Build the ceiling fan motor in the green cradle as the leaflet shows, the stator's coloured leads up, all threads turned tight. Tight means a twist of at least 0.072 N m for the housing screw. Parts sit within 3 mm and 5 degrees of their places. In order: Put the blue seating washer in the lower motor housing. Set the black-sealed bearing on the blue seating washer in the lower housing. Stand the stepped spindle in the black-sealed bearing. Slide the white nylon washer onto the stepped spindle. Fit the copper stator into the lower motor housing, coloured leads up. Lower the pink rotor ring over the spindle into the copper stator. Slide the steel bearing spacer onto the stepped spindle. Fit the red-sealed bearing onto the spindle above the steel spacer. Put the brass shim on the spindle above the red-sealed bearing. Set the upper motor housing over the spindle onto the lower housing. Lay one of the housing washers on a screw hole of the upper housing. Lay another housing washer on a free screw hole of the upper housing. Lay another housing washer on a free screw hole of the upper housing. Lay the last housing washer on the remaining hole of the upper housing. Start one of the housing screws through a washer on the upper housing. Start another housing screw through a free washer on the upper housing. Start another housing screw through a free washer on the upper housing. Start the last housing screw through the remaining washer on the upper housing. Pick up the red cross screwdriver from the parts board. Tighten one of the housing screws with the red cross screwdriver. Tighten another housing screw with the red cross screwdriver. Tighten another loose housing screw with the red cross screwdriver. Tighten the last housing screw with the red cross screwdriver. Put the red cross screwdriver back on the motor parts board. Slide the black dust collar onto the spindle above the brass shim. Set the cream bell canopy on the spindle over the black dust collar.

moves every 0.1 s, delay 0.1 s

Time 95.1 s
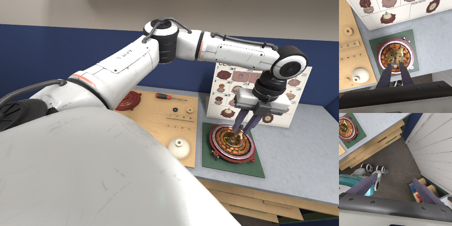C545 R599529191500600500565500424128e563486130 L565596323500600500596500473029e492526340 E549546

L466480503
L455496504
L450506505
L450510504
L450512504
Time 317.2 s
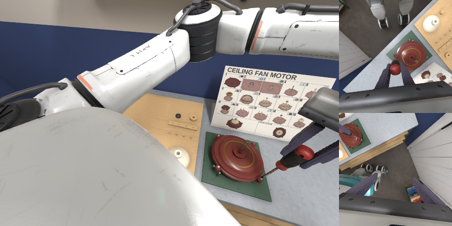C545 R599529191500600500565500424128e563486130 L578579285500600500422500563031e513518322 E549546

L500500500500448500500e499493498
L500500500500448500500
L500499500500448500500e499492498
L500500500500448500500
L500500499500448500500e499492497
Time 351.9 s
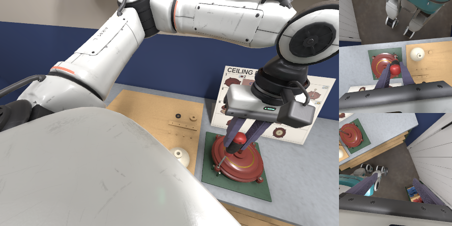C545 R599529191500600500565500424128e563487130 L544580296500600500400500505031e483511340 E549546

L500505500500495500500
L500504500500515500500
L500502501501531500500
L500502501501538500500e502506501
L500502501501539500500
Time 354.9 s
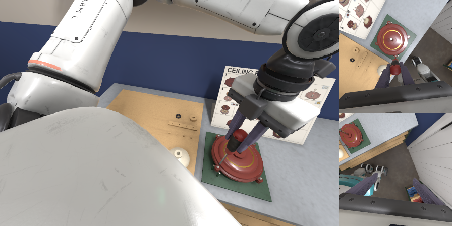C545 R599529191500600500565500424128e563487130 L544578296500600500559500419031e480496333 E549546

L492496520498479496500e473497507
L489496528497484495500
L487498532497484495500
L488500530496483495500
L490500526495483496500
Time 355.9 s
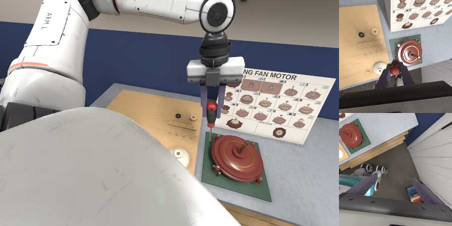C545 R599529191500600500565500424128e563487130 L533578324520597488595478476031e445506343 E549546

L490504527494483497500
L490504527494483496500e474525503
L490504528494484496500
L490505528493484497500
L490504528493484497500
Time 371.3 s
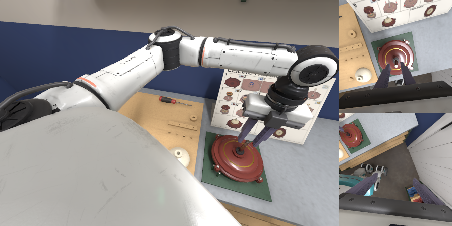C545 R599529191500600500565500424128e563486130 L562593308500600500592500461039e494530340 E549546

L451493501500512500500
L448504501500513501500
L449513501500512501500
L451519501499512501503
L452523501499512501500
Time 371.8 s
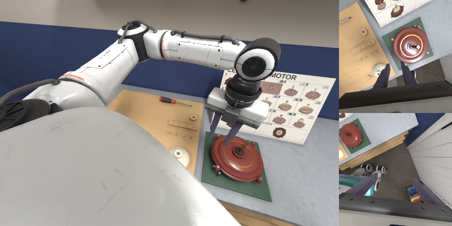C545 R599529191500600500565500424128e563487130 L535595308501600500581499441042e471532349 E549546

L453526500500512501500
L454528500500512501500
L457528501500512501500
L465524500500511501500
L473518500500508501500
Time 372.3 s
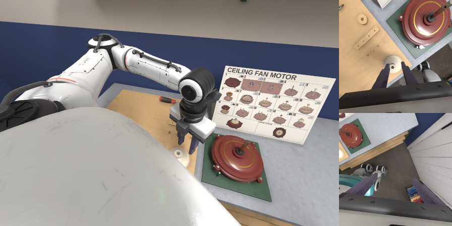C545 R599529191500600500565500424128e563487130 L511610308501600500566500425042e448540350 E549546

L486510500500504501500
L496503500
L500500500
hold
hold
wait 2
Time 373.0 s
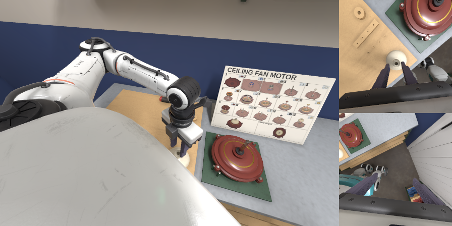C545 R599529191500600500565500424128e563486130 L507612309500600500563500422042e444541349 E549546

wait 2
L501510499
L502519498
L501517498e504505500
L500511500e501501500
L500506500
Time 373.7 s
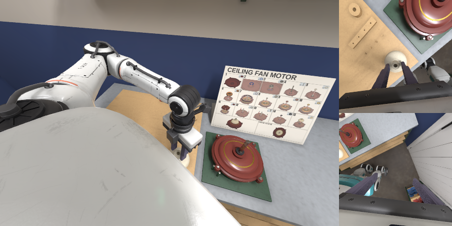C545 R599529191500600500565500424128e563487130 L507619308500600500563500422042e446543349 E549546

hold
hold
L500500500500500500460
L500500500500500500460
L500500500500500500460
L500500500500500500461
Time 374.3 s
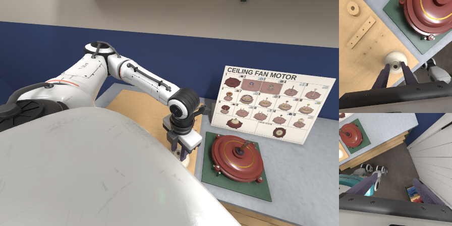C545 R599529191500600500565500424128e563486130 L508620308500600500563500422030e446543349 E549546

hold
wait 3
L501490500
L504480500
L514473500
L524469500
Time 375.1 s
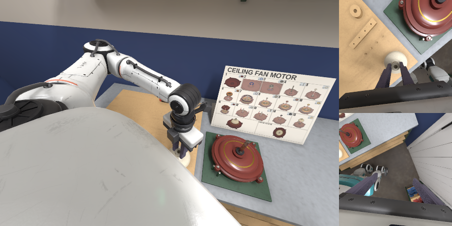C545 R599529191500600500565500424128e563486130 L509614308500600500563500422030e448540350 E549546

L531466500
L533465499
L534465499e533482498
L536467500e533482496
L538469500e535483493
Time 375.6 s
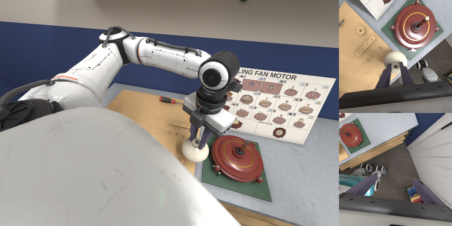C545 R599529191500600500565500424128e563486130 L527595308500600500563500422030e467532349 E549546

L540471499e535484491
L542475499
L545481500
L547489500
L546495500
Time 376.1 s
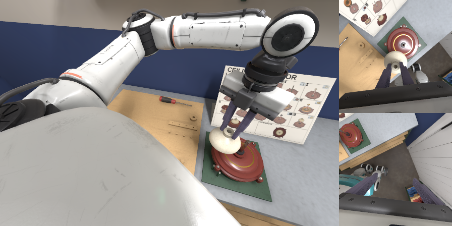C545 R599528191500600500565500424128e563486130 L550581308499600500563500422030e488525342 E549546

L539500500
L529503500
L516503501
hold
hold
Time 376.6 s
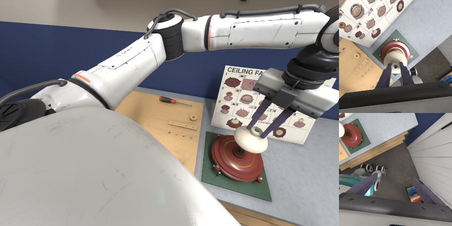C545 R599528191500600500565500424128e563486130 L566581307500600500563500422030e498525336 E549546

hold
hold
hold
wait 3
L501510499
L501521499
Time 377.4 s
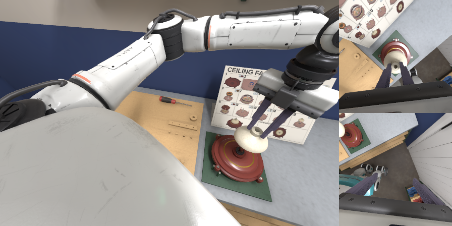C545 R599528191500600500565500424128e563486130 L566583308500600500563500422030e498526337 E549546

L500527500e500510502
L500526500e499508502
L500520500
L500512500
L500505500
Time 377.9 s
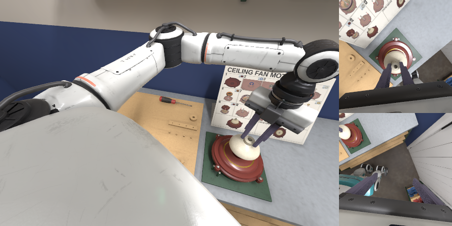C545 R599529191500600500565500424128e563486130 L566595307500600500563500422030e498531338 E549546

hold
hold
L500509500
L500517500
L500516500
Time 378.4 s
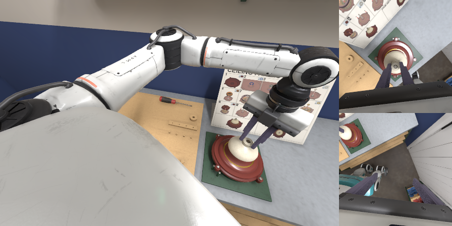C545 R599529191500600500565500424128e563486130 L566599307500600500563500422030e498533338 E549546

L500511500500500500510
L500506500500500500509
hold
hold
L500498500
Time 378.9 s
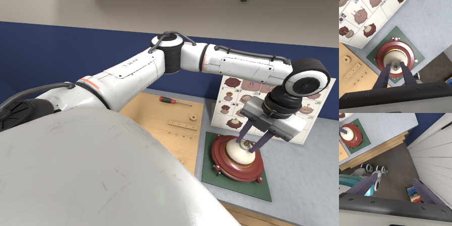C545 R599529191500600500565500424128e563486130 L566602307500600500563500422039e498535338 E549546

L500488500
L500476500500500500515
L496465499
L490460496500500500528
L483460495e490479503
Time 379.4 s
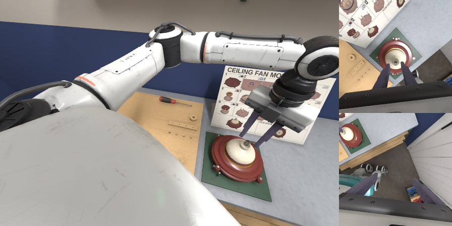C545 R599529191500600500565500424128e563486130 L564588307500600500563500422039e496528338 E549546

L478464494500500500531e487480504
L478474494e488486504
L482484495e489492504
L490492497
L497497499
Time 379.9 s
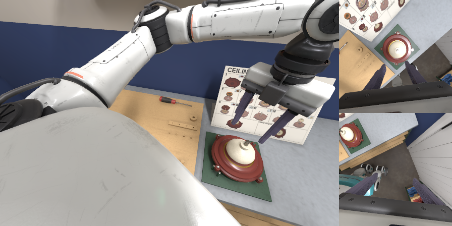C545 R599529191500600500565500424128e563486130 L554575304501600500563500422070e490521340 E549546

hold
hold
hold
hold
hold
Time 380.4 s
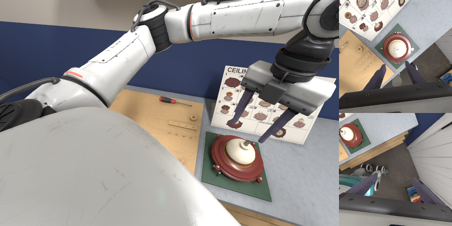C545 R599529191500600500565500424128e563486130 L554575304500600500563500422070e490521340 E549546

hold
hold
hold
hold
hold
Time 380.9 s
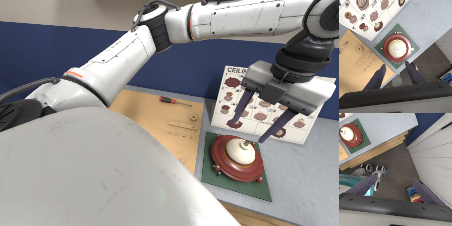C545 R599529191500600500565500424128e563486130 L554575304500600500563500422070e490521340 E549546

done
